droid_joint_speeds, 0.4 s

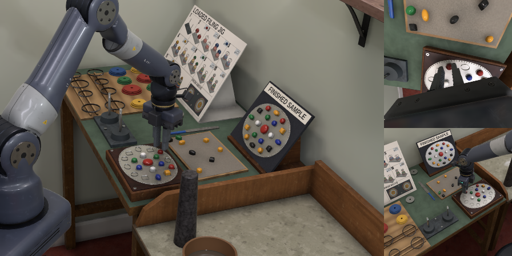R joints 20 46 81 0 53 -5, 523 -166 65, 0 0 -100, -25 -97 0, 20. Torso joints 505. Camera -943 -818 972, 83 32 -47, 39 -92 7

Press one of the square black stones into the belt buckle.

[-0.15, 0.31, -0.62, 0.00, 0.31, 0.48, 0.79, 0.000]
